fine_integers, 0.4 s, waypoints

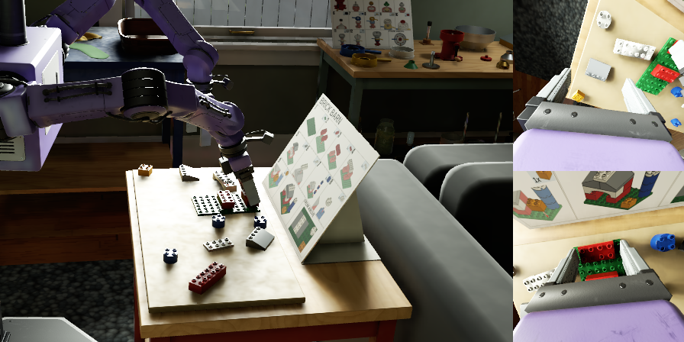R 609 5 50, 36 6 -93, 17 -99 0, 75. L 476 180 135, 0 0 -100, 35 -94 0, 94. Base. Camera 444 -1608 837, 10 91 -41, 99 -8 7
60898,528,4969,-30519,-2591,-5686,7540,47602,17975,13463,30894,5552,4,9400,0,0,0

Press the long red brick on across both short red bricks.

58406,-7305,8184,-29895,-5135,-5411,5240,47585,17971,13445,30898,5552,7,9400,-9,0,3
